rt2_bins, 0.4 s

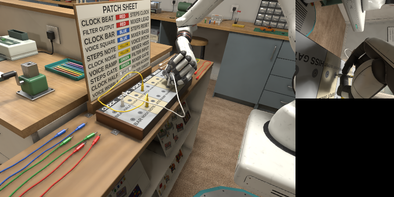R 506 -110 65, 36 61 -71, -87 50 0, 0, tips 24 52 155, 27 77 158, 9 64 89, -14 61 80, -31 59 72. Base. Camera 234 579 421, 40 -76 -51, -87 -50 6

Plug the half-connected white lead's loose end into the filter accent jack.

0 129 128 128 128 128 128 254 129 130 127 128 126 127 128 128 128 128 128 128 128 128 128 128 128 128
